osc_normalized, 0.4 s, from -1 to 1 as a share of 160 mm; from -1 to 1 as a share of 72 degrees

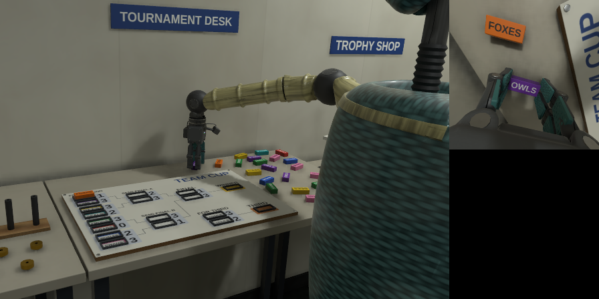R 959 -239 13, 0 0 -100, -64 77 0, 55. Base. Camera -266 729 545, 71 -64 -29, -66 -75 5

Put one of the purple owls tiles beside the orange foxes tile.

[-0.020, 0.092, 0.231, 0.001, 0.001, 0.054, 0.21, 0.000, 0.000, 0.000]
